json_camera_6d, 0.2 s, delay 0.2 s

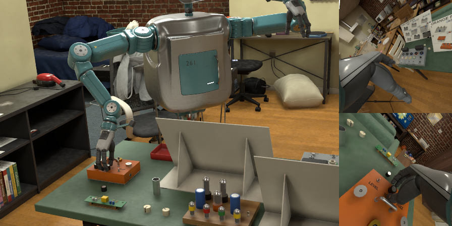R -243 205 1816, 6 95 31, -40 30 -86, 31, tips 15 24 124, 24 69 125, 6 70 125. L 533 -337 1952, 6 95 31, -41 -26 88, 96, tips 15 12 123, 21 -106 124, 4 -106 125. Base. Camera 807, -6 -95 -31
{"right": {"position": [-0.243, 0.205, 1.816], "rotation": [0.915, 0.070, -0.398, -0.400, 0.304, -0.865], "gripper": 0.031, "thumb": [0.015, 0.024, 0.124], "index": [0.024, 0.069, 0.125], "middle": [0.006, 0.070, 0.125]}, "left": {"position": [0.533, -0.337, 1.952], "rotation": [-0.912, 0.177, -0.370, -0.406, -0.260, 0.876], "gripper": 0.096, "thumb": [0.015, 0.012, 0.123], "index": [0.021, -0.106, 0.124], "middle": [0.004, -0.106, 0.125]}, "base": [0.000, 0.000, 0.000]}

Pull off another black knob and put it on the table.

{"right": {"position": [-0.243, 0.208, 1.817], "rotation": [0.914, 0.071, -0.398, -0.400, 0.304, -0.865], "gripper": 0.028, "thumb": [0.015, 0.025, 0.124], "index": [0.024, 0.066, 0.125], "middle": [0.006, 0.068, 0.125]}, "left": {"position": [0.533, -0.337, 1.952], "rotation": [-0.912, 0.177, -0.370, -0.406, -0.260, 0.876], "gripper": 0.096, "thumb": [0.015, 0.012, 0.123], "index": [0.021, -0.106, 0.124], "middle": [0.004, -0.106, 0.125]}, "base": [0.000, 0.000, 0.000]}
